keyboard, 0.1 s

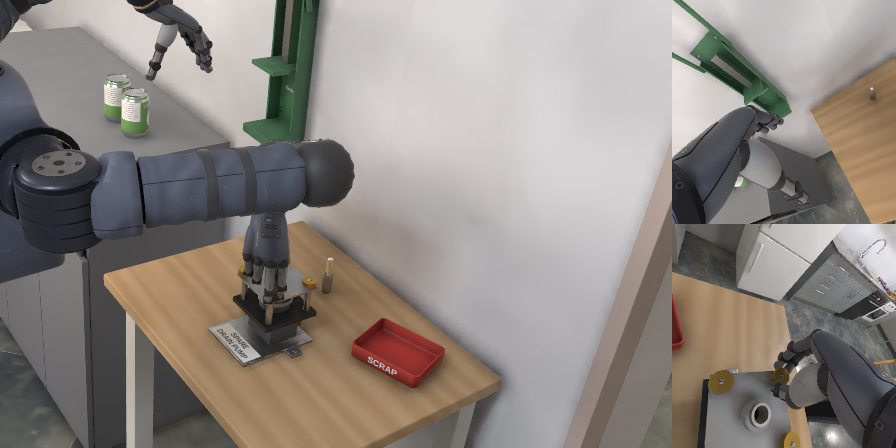R -9 827 1182, -1 100 0, 9 0 -100, 16, tips 16 31 124, 24 61 125, 6 63 125, -10 43 56, -22 42 51. L -221 555 1469, 0 100 0, -76 0 -65, 96, tips 15 12 123, 21 -106 124, 4 -106 125, -13 -107 122, -28 -104 102. Camera 958, 6 50 86, 99 -12 0

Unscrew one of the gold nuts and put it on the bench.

R> q3 x15
